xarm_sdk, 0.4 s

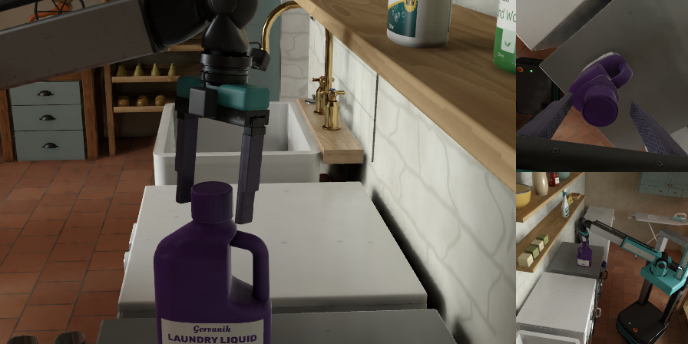R 442 -672 1115, -14 0 -99, 0 -100 0, 102. Camera -202 -1314 1473, 71 62 -33, 66 -75 0
arm.set_servo_cartesian([442.3, -671.9, 1115.1, 179.8, 7.8, -0.1])
arm.set_gripper_position(677)

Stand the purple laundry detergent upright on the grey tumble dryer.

arm.set_servo_cartesian([441.8, -672.2, 1167.2, 179.9, 7.9, -0.1])
